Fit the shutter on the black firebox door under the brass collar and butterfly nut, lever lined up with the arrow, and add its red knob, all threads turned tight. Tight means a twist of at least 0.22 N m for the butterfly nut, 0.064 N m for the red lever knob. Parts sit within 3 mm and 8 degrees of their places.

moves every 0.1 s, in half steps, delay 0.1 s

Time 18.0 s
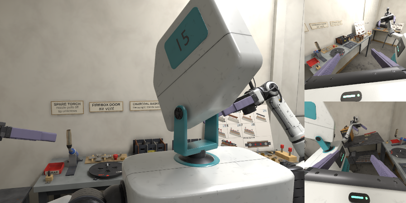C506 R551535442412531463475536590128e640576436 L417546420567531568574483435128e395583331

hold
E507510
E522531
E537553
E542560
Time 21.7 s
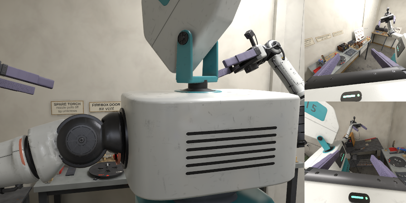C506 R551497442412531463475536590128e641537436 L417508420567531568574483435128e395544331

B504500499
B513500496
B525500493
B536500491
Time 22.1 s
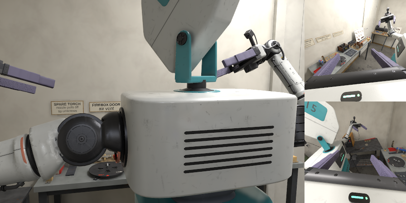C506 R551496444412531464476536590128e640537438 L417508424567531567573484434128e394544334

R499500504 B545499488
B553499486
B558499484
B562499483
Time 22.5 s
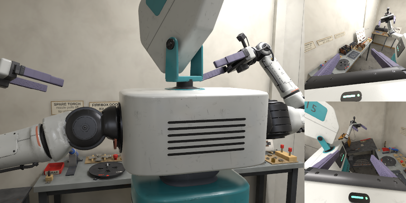C506 R550496464411531468480536591128e639537452 L415508449570531565571484431128e389544357

L499500502 B564499483
B565499483
B563499483
R500500500 B559499484
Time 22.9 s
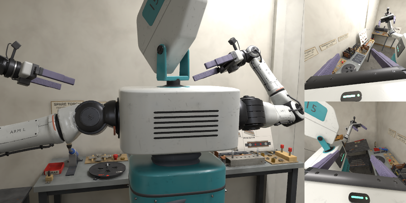C506 R549496491409531472484536592128e637537474 L413508483573531561567483428128e383544392

B553500486
B545500488
B537499490
B527499492
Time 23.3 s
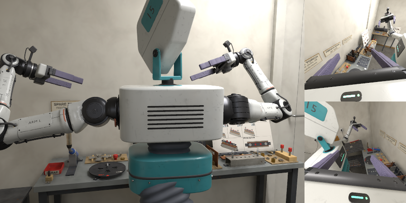C506 R549496513408531476488536593128e637537493 L413508510576531557564483425128e379544422

B516500495
hold
hold
hold
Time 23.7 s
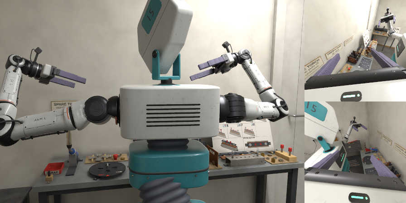C506 R549496518408531477489536593128e637537499 L414508517577531556563483424128e378544433

hold
hold
hold
hold
hold
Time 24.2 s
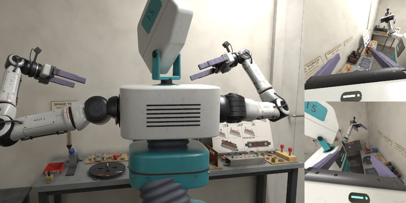C506 R549496518408531477489536593128e637537498 L414508517576531557563483424128e378544432

L502502501
L502506501497500501500
L504510505494500498500
L506514509491498499500e500504507
L508520510489498498500e500508510
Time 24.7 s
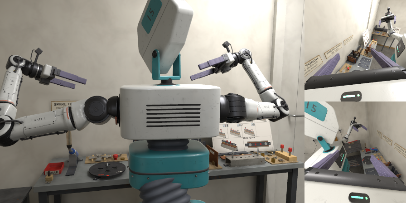C506 R549496518408531477489536593128e637537499 L414510517577532556563480425128e378544432

L510524510487498498500e500508510
L514528512486498500500e500508510
L517532514484498499500e501508513
L519538515480496498500e501508513
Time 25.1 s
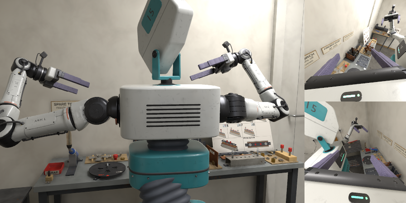C506 R549496518408531477489536593128e637537499 L417515520576537553564472428128e378546434

L520540516480496498500e500508517
L525542517478496500500e501510520
L529546518476496500500e501510523
L532548517476496500500e501508523
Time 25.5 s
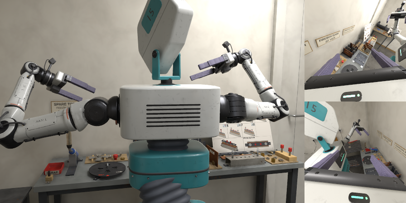C506 R549496518408531477489536593128e637537499 L422525524575545549566460436128e378548438

L535548517474496502500e500506524
L535548517473494504500e501504530
L538550516474494506500e501504530
L540550513475494507500e503504531
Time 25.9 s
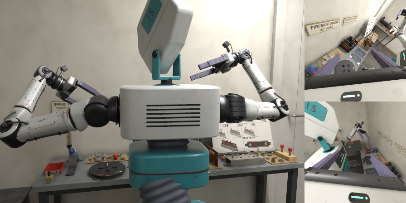C506 R549496518408531477489536593128e637537499 L430536528572556541569450448128e378549444

L541550511475494507500e503502534
L541550511476492510500e503500534
L540548508477490513500e502494533
L538546504478490514500e504492537
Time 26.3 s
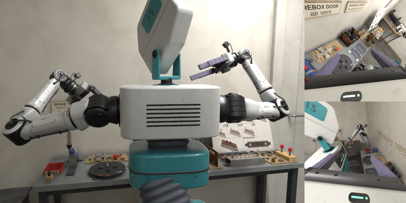C506 R549496518408531477489536593128e637537498 L439547530565568533575446462128e379549451

L535546505480490515500e504490537
L532546503481490516500e503484534
L529544500483490518500e503482531
L524540500486488517500e504480529
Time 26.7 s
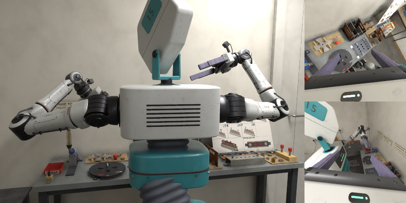C506 R549496518408531477489536593128e637537499 L447557531554580526584452476128e379547459

L520538499489486519500e502478526
L516536499491486520500e504478527
L511534498491486520500e504474527
L507532497494486520500e502470521
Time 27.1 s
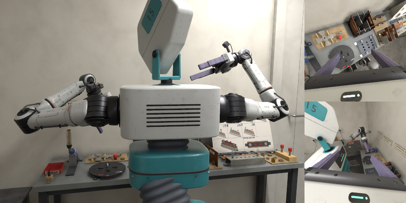C506 R549496518408531477489536593128e637537499 L451565531538590524593464489128e380542466

L501528498496486519500e504472519
L497524498499486519500e505472518
L494522498499486519500e505472518
L492520497500486517500e504474515
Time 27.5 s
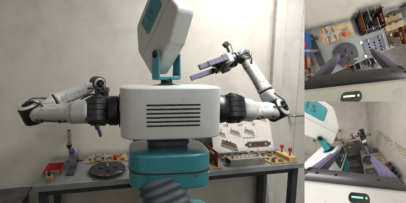C506 R549496518408531477489536593128e637537499 L451572530521595525598478501128e381536471

L489518498501486516500e502472508
L487514498503488514500e501474506
L487512498503490514500e502478508
Re501502498 L487510498504490512500e504480508
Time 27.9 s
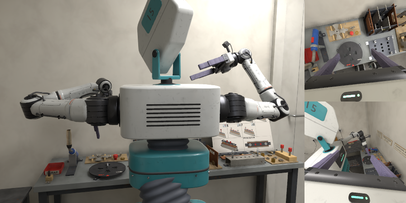C506 R549496518408531477489536593128e637537498 L448575530507596527599490511128e382530473

L488508499503490509500e505482506
L488506499502492508500e502484504
L488504499502494508500e504484505
L491504499503494507500e500486500
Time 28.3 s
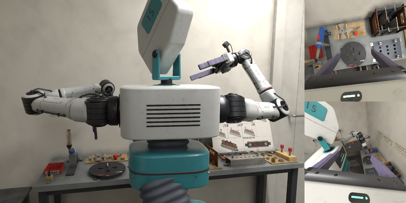C506 R549496518408531477489536593128e637537499 L446577530497596529598497517128e382526474

L494504498502496504500
hold
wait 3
L499500502
hold
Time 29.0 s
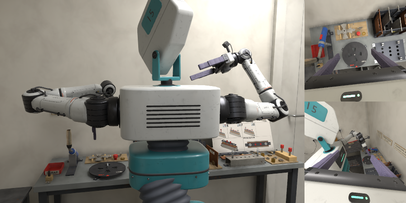C506 R549496518408531477489536593128e636538499 L445578529494595530598500520128e383524474

L500500500
hold
hold
L490512515502494501491
L477524533502488501472
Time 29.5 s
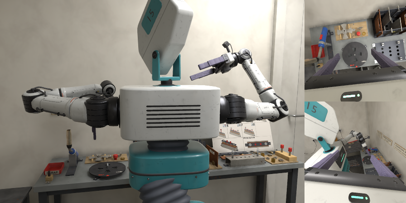C506 R549496518408531477489536593128e637538499 L444578530494595531598500520128e383524474

L467538552502484501500
L459546567502480501460
L455552573502478501462
L451556578504478501464e510512521
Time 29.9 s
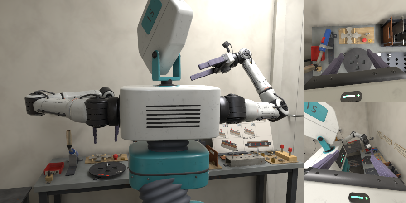C506 R549496518408531477489536593128e637538499 L436587542489595530594500533085e383528477

L451556578504478501500e515514525
L452554576503478502485
L456550567503480502500
L463542557504484501500
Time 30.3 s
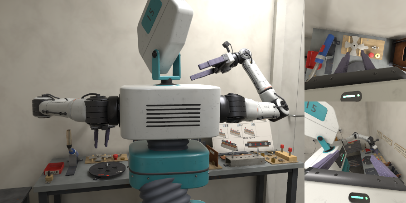C506 R549496518408531477489536593128e637537499 L426599559483594529587501549045e387531483

L473530542504488501500
L484522528503492502500
L493516514502496501500
L498512506
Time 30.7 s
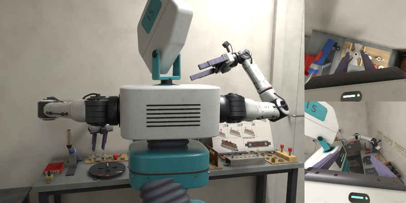C506 R549496518408531477489536593128e637537499 L421606567480594529583501556045e390535487

L500506500
hold
hold
hold
hold
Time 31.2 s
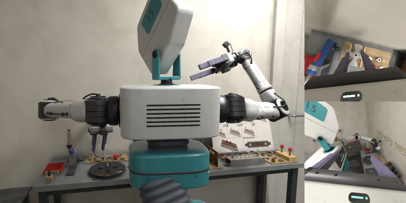C506 R549496518408531477489536593128e637537499 L421607567480594529583500556045e390535487

L500518500
L500536500
L500538500
L500526500
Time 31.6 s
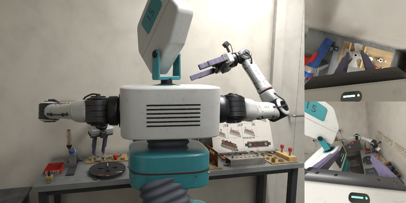C506 R549496518408531477489536593128e637537499 L421612567480594529583500556045e390537487

L500514500
L500504500
hold
L500500500500500500460
L500500500500500500460
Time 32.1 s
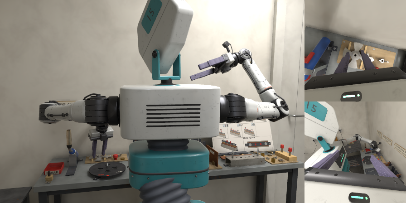C506 R549496518408531477489536593128e637537499 L421615567480594529583500556045e391539488

L500500500500500500460
L500500500500500500465
hold
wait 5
L500484500
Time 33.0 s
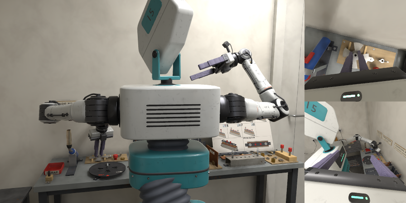C506 R549496518408531477489536593128e637537499 L421615567480594529583500556020e391539488

L501468498500504500500
L508454488500524500500
L516450477500548500500
L526462462500560500500e466478447
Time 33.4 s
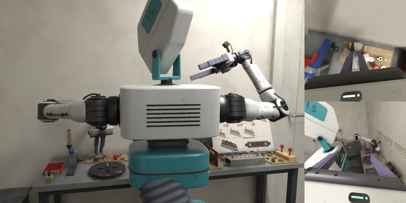C506 R549496518408531477489536593128e637537499 L421609566483594530587500549020e389536486

L533478448500562500500e468482444
L536492440500562500500
L535498439498562499500
L536500437498564499500
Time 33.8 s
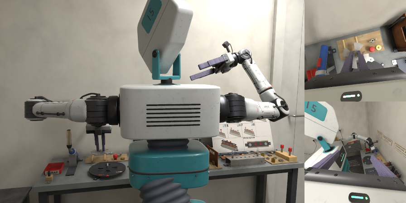C506 R549496518408531477489536593128e637537498 L428603556498593536600501504020e382533474

L536500437498564499500
L536500437500562500500
L536500437500562500500
L534500436498562499500
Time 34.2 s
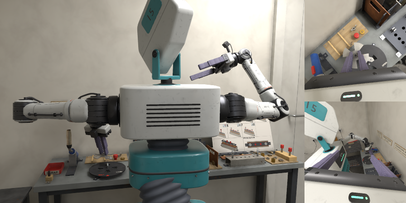C506 R549496518408531477489536593128e637537498 L436603542515594532590501457020e378533462

L533502438498560499500
L527506450500550500500
L517512465500536500500
L508512481500520500500
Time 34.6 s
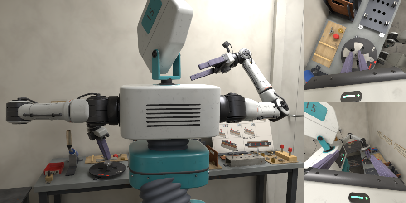C506 R549496518408531477489536593128e637537498 L443604529527594523564500423020e377532456

L502510494
L500506500
hold
hold
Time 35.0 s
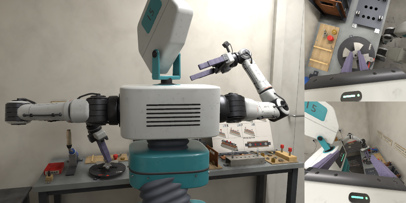C506 R549496518408531477489536593128e637537498 L444606526529594520556500417020e377533455

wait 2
L500500500
L500502500500502500500
L500504500
L500506500
L500508500
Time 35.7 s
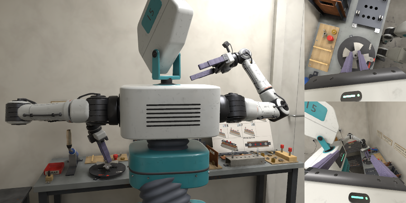C506 R549496518408531477489536593128e637537498 L444607526529594520556500417020e377533456

L500508500
L500508500
L500510500
L500510500
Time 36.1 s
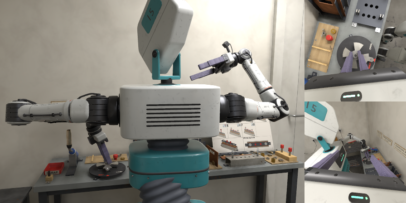C506 R549496518408531477489536593128e637537498 L444609526529594520556500417020e377533456

L501510498
L500508500
L500508500
L498510499
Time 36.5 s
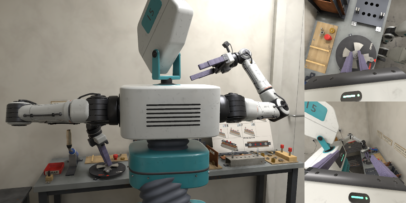C506 R549496518408531477489536593128e637537498 L444611526529594520556500417020e377534456

L498510499
L500508500
L500508500
L500506500
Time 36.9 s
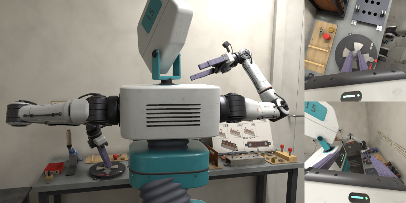C506 R549496518408531477489536593128e637537498 L444613526529594520556500417020e377535457

L500504500
hold
hold
L500500500
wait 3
L500500500500500500518
hold
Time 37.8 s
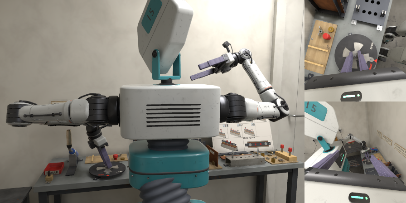C506 R549496518408531477489536593128e637537498 L444614526529594520556500417020e377535457

hold
hold
hold
hold
L500484500
